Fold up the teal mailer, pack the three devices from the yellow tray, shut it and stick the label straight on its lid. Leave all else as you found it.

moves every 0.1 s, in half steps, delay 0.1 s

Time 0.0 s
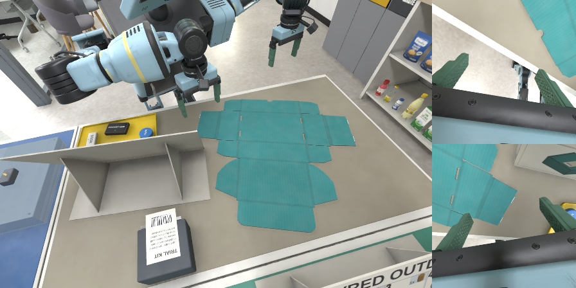C552 R478616371500600500416500446110e404571353 L556617439500600499416500446110e560564516

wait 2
L503500498497500500500
L505500494494500499500
L507500490493500498500
L510500487489502496500
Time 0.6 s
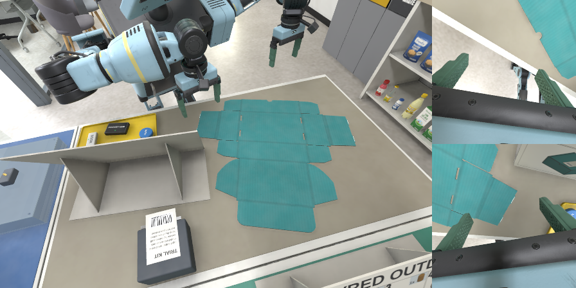C552 R478616371500600500416500446110e404571353 L557617438501600496416499446110e560564517

L514500482485502496500e498504511
L518498477481502494500e498504514
L521494474478502494500e499508516
L524494472477504492500e500512520
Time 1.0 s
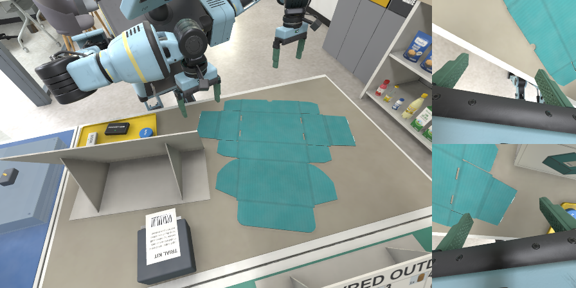C552 R478616371500600500416500446110e404571353 L560617434504599484415495448110e560565519

L526492468473506490500e499514518
L528486464469506488500e498516521
L529480461466506488500e500518523
L530476460465508486500e500520523
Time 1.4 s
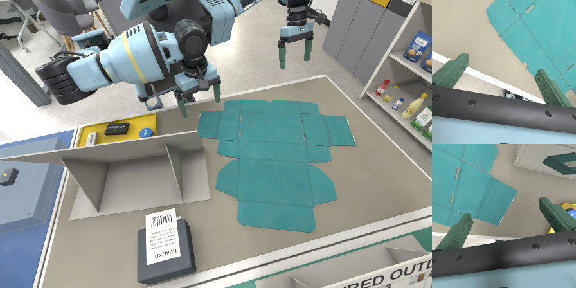C552 R478616371500600500416500446110e404571353 L567613425511591460412491454110e560569524

L532472459462510483500e500522523
L531466457461510481500e501526524
L528458457457512479500e501530522
L525452459456514478500e500530523
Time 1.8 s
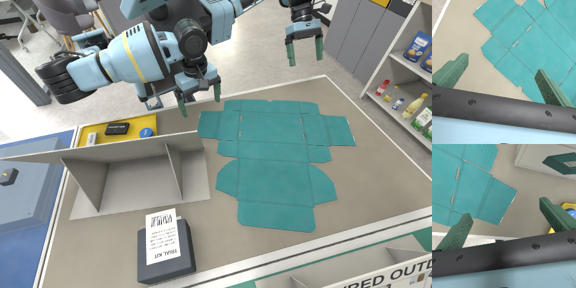C552 R478616371500600500416500446110e404571353 L573606416519573435407491464110e560574528

L519444461455516476500e500532520
L515436464454516472500e502538519
L509432468453518470500e502540516
L500430473453520470500e502540513
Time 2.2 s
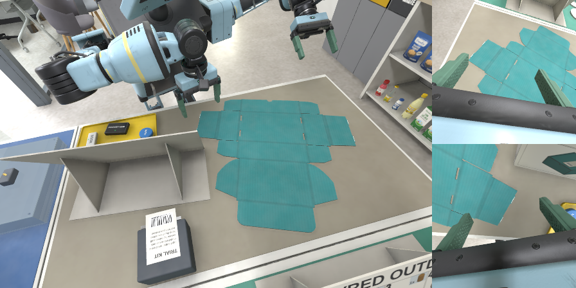C552 R478616371500600500416500446110e404571353 L577594409521547414403499476110e560579532

L490426477453520467500e501534512
L482426483454520465500e502534509
L477428490453522460500e502532506
L476430498454520455500e502532503
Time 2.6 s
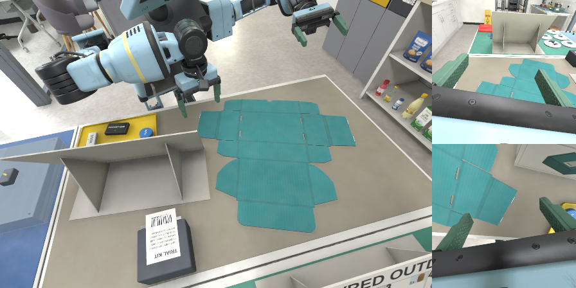C552 R478616371500600500416500446110e404571353 L573576405512505401403522489110e560588535

L482430509453516447500
L491436514454512442500
L501448514455506436500
L503464510458500437500
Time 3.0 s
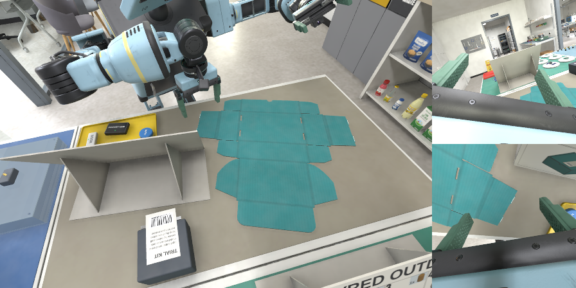C552 R478616371500600500416500446110e404571353 L571563407499473404417554486110e561595535

L495474504461498437500e514562465
L482484493464498435500e515550456
L466492485465500433500e515548446
L453500477468502434500e515544439
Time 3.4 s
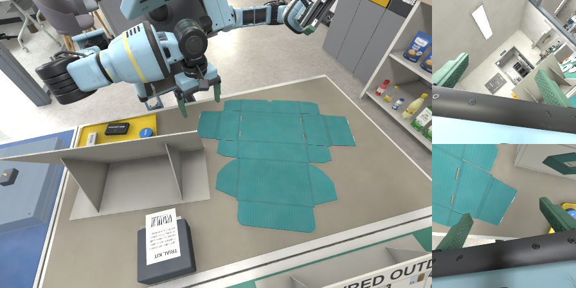C552 R478616371500600500416500446110e404571353 L567558406477450416457582463110e565610524

L441510471467502432500e514534435
L429518465469506431500e514520432
L420524460471508431500e513510428
L413532457473510430500e511504424
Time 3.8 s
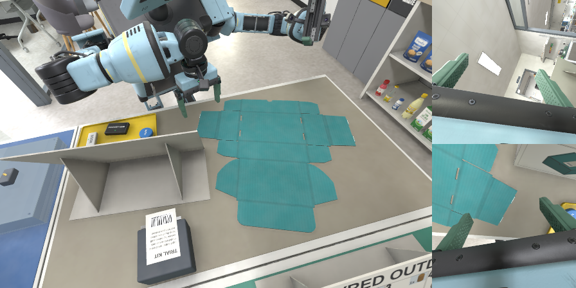C552 R478616371500600500416500446110e404571353 L554561400452450428495584446110e567615513

L409540458472512429500e508496424
L409546458473514428500e505488424
L411552461476518428500e504476425
L417556462477520430500e501470427
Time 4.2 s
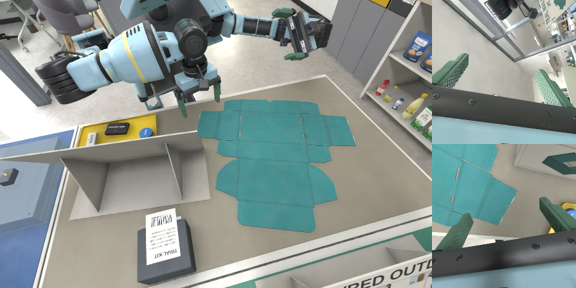C552 R478616371500600500416500446110e404571353 L534570390423471443530563428110e569614496

L425560466477520430500e497466430
L435564469480522430500e495460436
L445564473483524430500e492454436
L460562477484524432500e489452438
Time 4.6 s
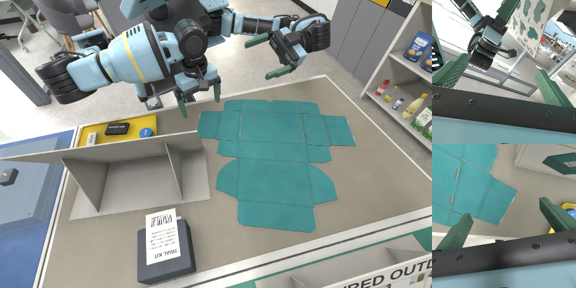C552 R478616371500600500416500446110e404571353 L517586382409514460542525413110e568605477

L473560480487524435500e487450445
L485556484491522437500e485446454
L496550485492522439500e483446458
L508542487494522442500e481450462
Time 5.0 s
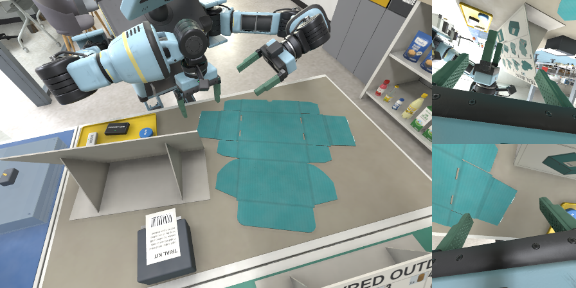C552 R478616371500600500416500446110e404571353 L513598378420553472532499405110e565594466

L516536488497520445500e480452463
L523528490496518448500e480454470
L527520492497516452500e482454479
L528516494501514457500e480460477
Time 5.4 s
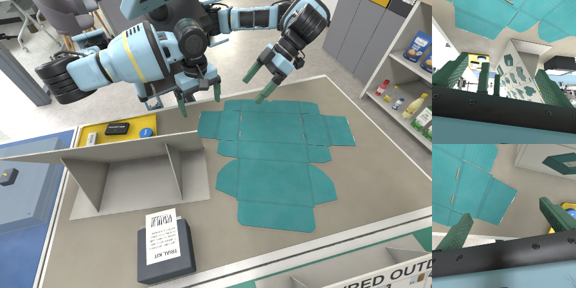C552 R478616371500600500416500446110e404571353 L517604376440578480517488402110e562586461

L529506496501512462500e481460482
L529504496502510466500
L526498498502508469500
L524498499502506473500
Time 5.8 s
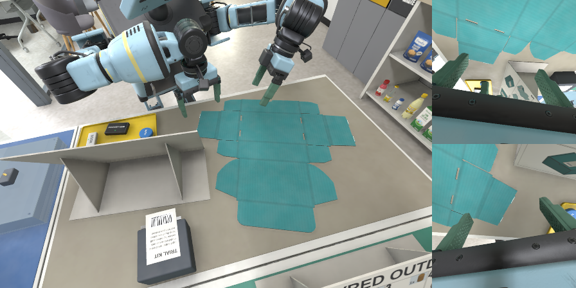C552 R478616371500600500416500446110e404571353 L524605375463591485505486401110e558578457

L520496500502506479500
L516496498501504484500
L512498499502502489500
hold
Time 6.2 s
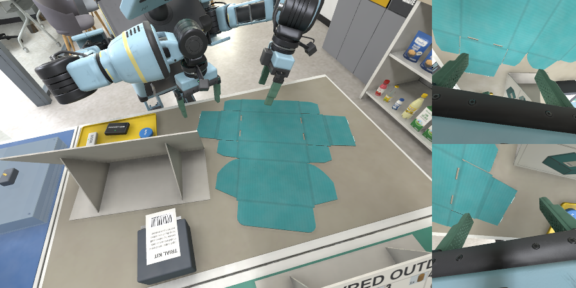C552 R478616371500600500416500446110e404571353 L528605375477596488499487401110e555574455

hold
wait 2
B500503498
B500506496
B500508495
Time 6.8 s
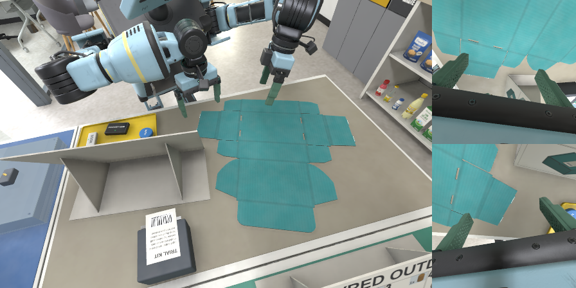C552 R478616371500600500416500446110e404571353 L528605375477597488499487401110e556573454

B500510493
B500513491
B500516489
B500518488
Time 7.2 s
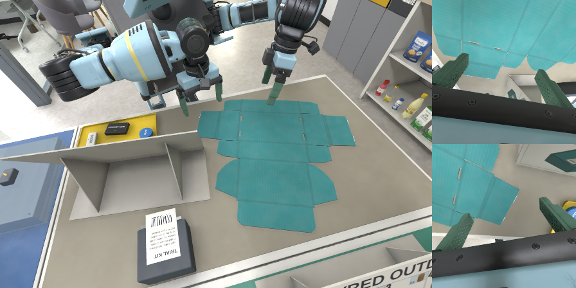C552 R480616373500600500414500448110e406571356 L530605375477597488497487401110e559573454

B501521487
B501523485
B501525483
B500526482
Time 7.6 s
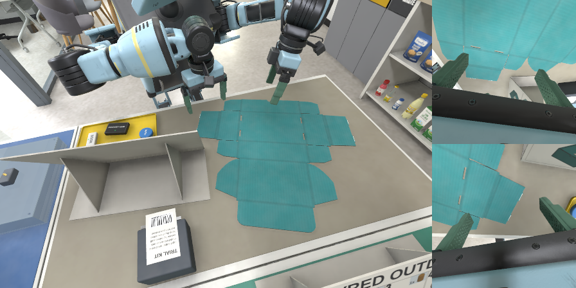C552 R483616375500600500412500452110e408571361 L533605375477597489493487401110e565573453

B500528481
B501530480
B501532479
B501534478
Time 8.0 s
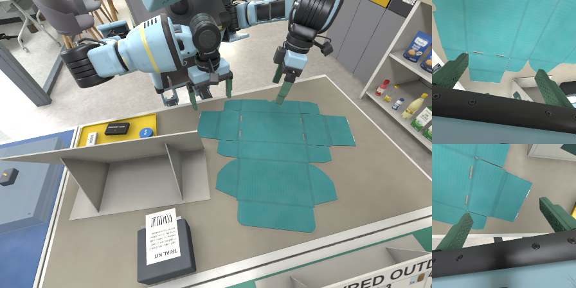C552 R488616378500600500409500458110e413571371 L538605375476597491486487402110e577573450

B501535477
B501536476
B501537475
B501538474
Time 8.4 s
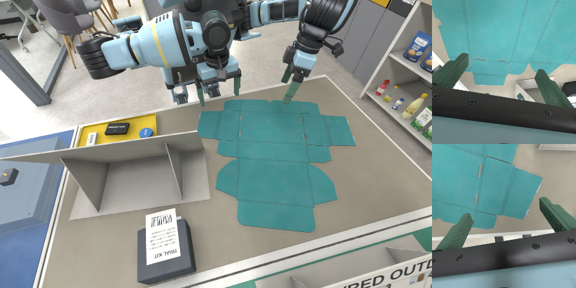C552 R494616382500600500407500464110e419571380 L544605375475597493479487403110e588573447

B501539474
B501540474
B501540474
B501539474
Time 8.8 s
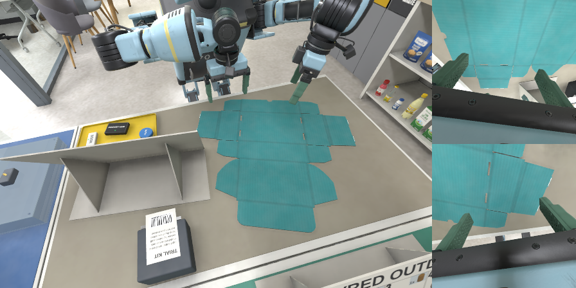C552 R501616385500600500404500471110e425571387 L550605375475597494472487405110e597573444

B501539474
B501539473
B501539473
B501539474
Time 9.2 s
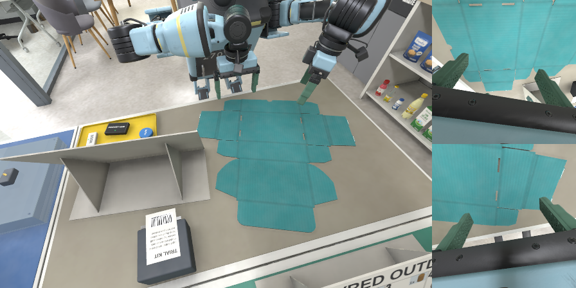C552 R508616388500600500402500480110e434571398 L556605373474597497464487408110e612573437

B501538475
B501537476
B501536476
B501535477
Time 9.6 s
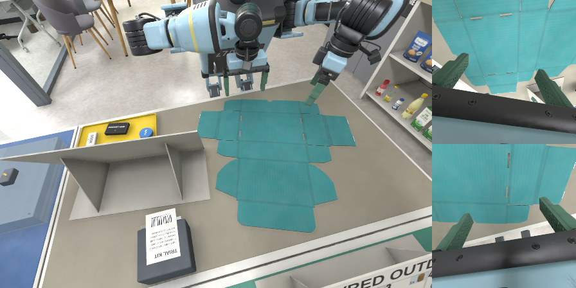C552 R515616389500600500401500486110e440571404 L562605372474597498458487410110e620573433

B501533478
B501532479
B501530480
B501528481
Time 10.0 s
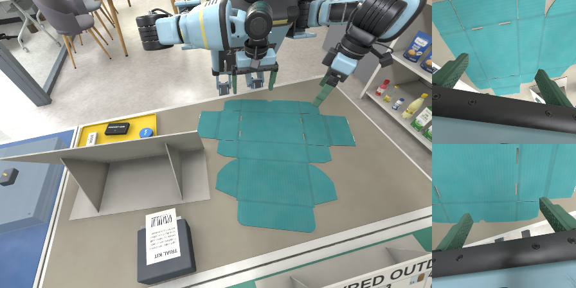C552 R522616391500600500400500494110e450571411 L568605370474597500451487414110e631573425

B501526482
B500524484
B500522486
B500520487
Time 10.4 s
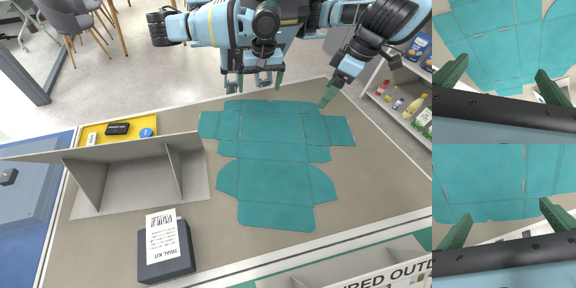C552 R527616391500600500400500499110e454571415 L571605368474597502447487416110e636573421

B500518488
B500515490
B501513492
B500510493
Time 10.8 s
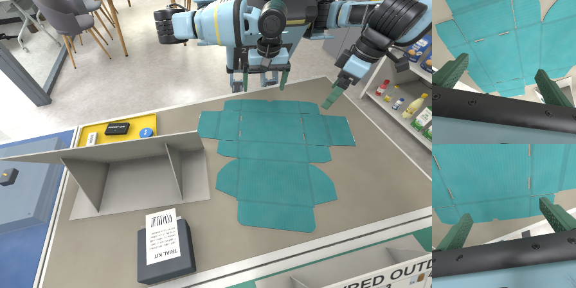C552 R531616392500600500400500503110e459571418 L574605367474597503444487418110e641573417

B500507495
B500505497
hold
hold
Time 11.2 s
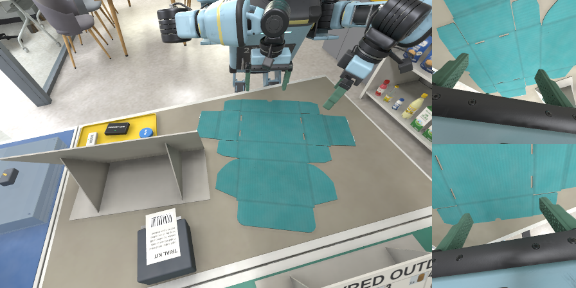C552 R532616392500600500400500504110e461571419 L575605366474597503443487419110e643573416

hold
R471490505503530492500
R442478510507562485500
R428472512508574484500
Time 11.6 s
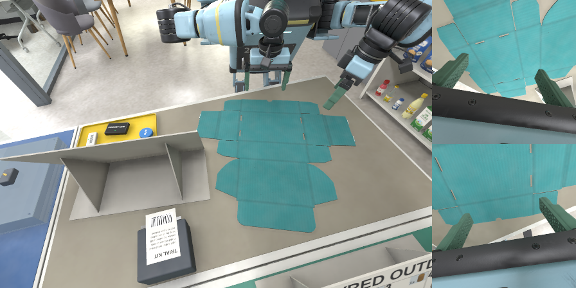C552 R528614392504600501402503519110e453571422 L575605366474597503443487419110e643573416

R428474512508574484500e417496546
R430474512508572484500e420496551
R432474513510572484500e423500554
R432474513510574484500e428502558
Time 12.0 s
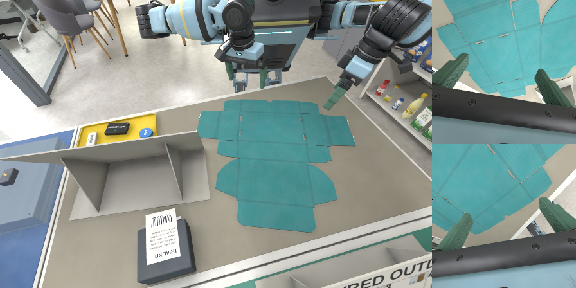C552 R514609395515599501424511564110e439571429 L575605366474597503443487419110e643573416

R435478512510568484500e434506558
R460486506505542491500
hold
hold
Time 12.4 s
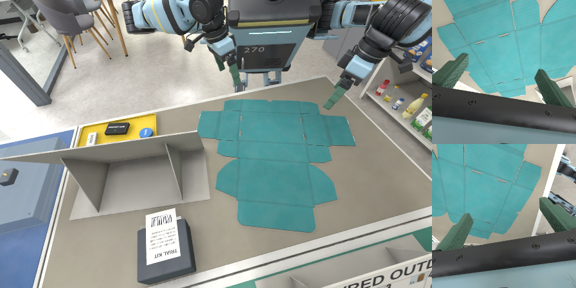C552 R501604397526597497462513591110e426571440 L575604366474597503443487419110e643573416

hold
hold
R527534515502514507460 L475526485506496508460
R556570529504530512500 L451552469511490516460
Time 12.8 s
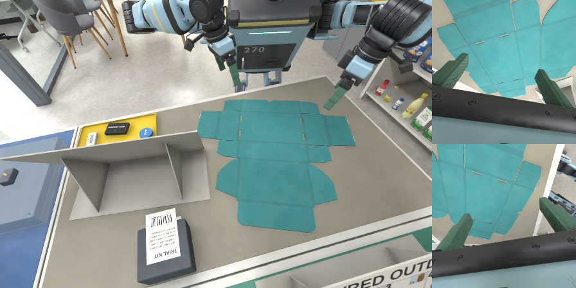C552 R502605397525597497462513592110e427571440 L575605366474597503443487419110e643573416

R569584534503534516500 L444566460515488518460
R569582534503534516500e554486459 L444562460513488519460
R566580535503534516500e566486455 L443562464513488519460
R566578535503536516500e575492452 L443560464513488519460
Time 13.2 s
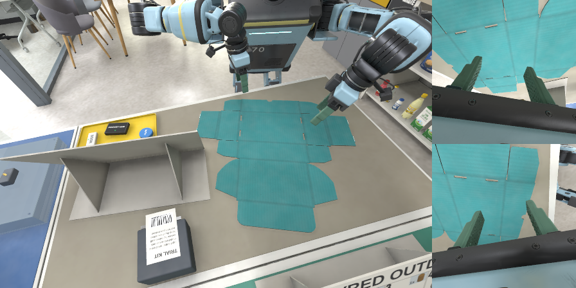C552 R517623405512599495487506599070e439569430 L562619357460591510452489413055e632585409

R568580536506536515500e587500449 L443562462513488519460
R563576532504532512500e591502455 L443562462513488519466
R538546519501520509500e558502473 L443560462513490519500
R512514508 L446556465511490516500
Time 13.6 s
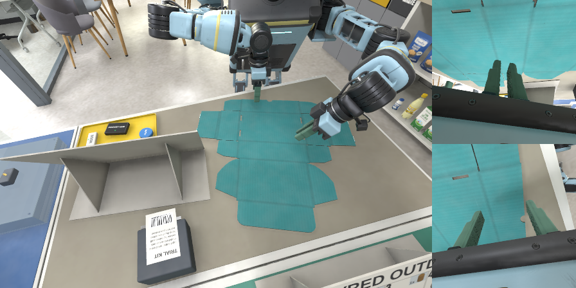C552 R529638411501600496509504600070e454569422 L551630350448584515460491409005e622593406

L465536480507492511500
L487512494
hold
hold
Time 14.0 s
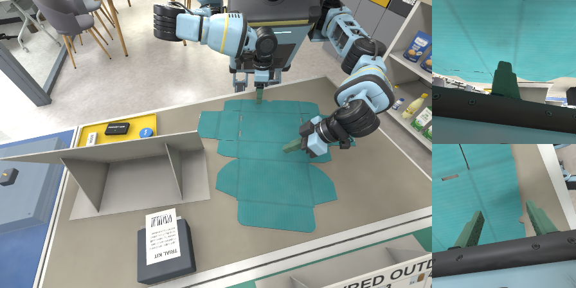C552 R531640412499600496512504599070e457569421 L544638345440578517465494406000e611599405

hold
hold
hold
L501498498
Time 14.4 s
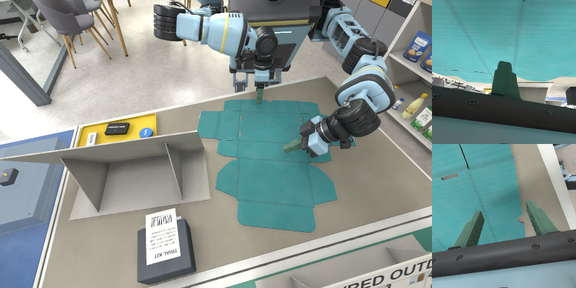C552 R531640412499600496512504599070e457569421 L544638345440578517465493406000e611599405

hold
L498500499
hold
hold
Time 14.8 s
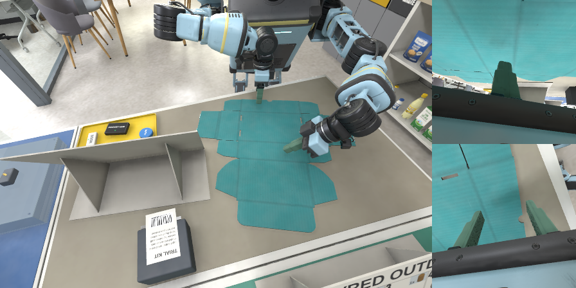C552 R531640412499600496512504599070e457569421 L544638345440578517465493406000e610599405

R498526499 L499522502
R497548501 L497542501
R498546499 L498544499
R499530497 L500530500
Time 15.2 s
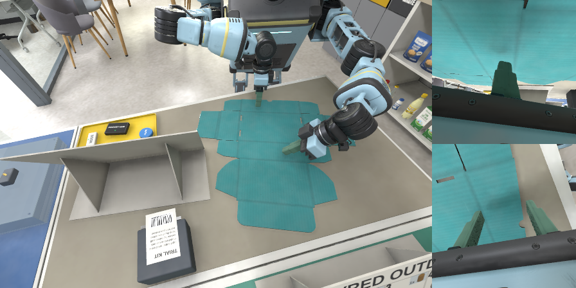C552 R531645412499600496512504599070e457572420 L543642345440578517465494406000e610602405

R500520500 L500522500
R502516501 L500518500
L500520500
L500522500
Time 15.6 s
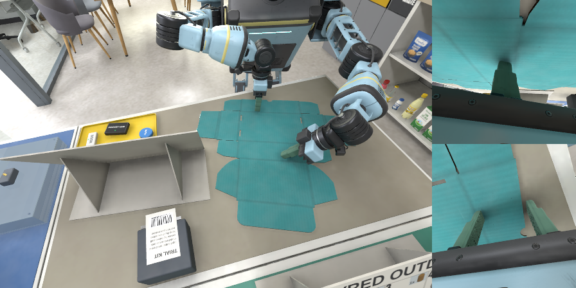C552 R531650412499600496512504599070e457575419 L543646345439578516465493406000e610604406

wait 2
L500526500
R499506496 L500530500
R499504485
R498502476
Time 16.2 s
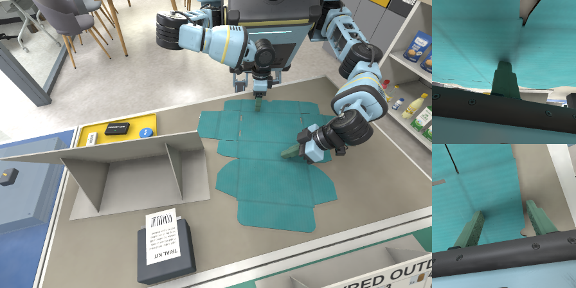C552 R531650412499600496512504599070e457575419 L543646345439577516465492406000e610604406

R497500478
hold
R497498484
R497494484
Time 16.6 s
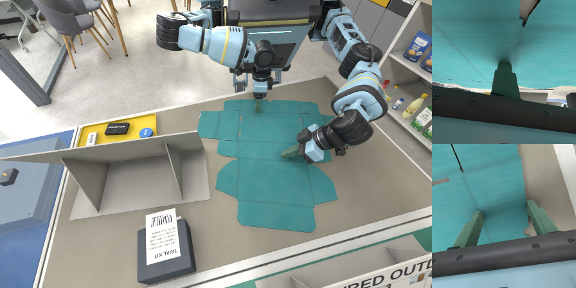C552 R530650411499600497511503599071e457576419 L543646345438577516466492406000e610604406

R499488483
R499482483
R499476478e497478508
R498470476
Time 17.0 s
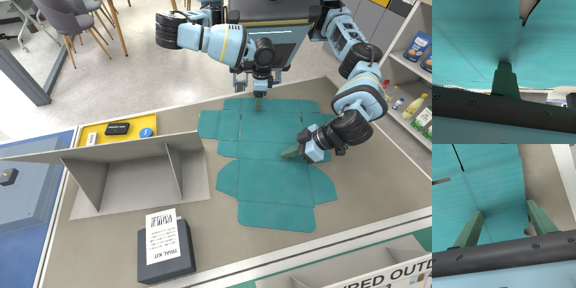C552 R530647410499600498511502599072e457575419 L543646345439577516466492406000e610604406

R498468470
R499468466
R499470460
R499476460
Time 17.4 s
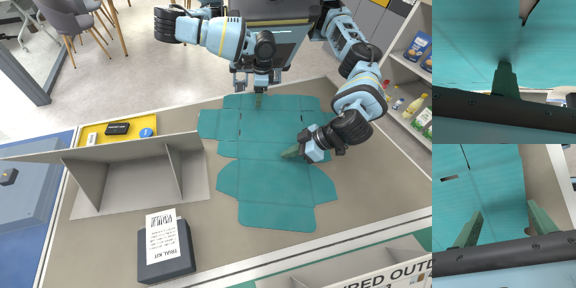C552 R530640408499600500510501599072e456571421 L543646345439577515466491406000e610604406

R502490488
R506510534
R506536544
R503556528
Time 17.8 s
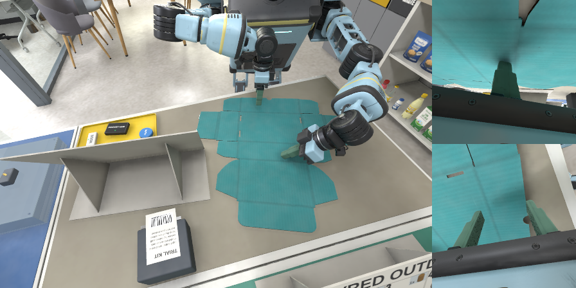C552 R531640411499600496512504599070e456570421 L543646345438577516466492406000e610604405

R500550506
R498528487e501508496
R496504473
R497482465
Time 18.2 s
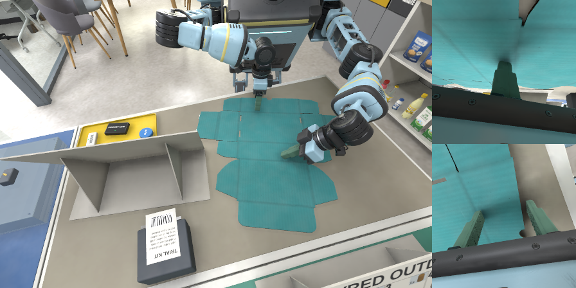C552 R530648411499600496512504599070e457573419 L543646345438577516466492406000e610604406

R498456470
R496432467
R496420463
R494414456
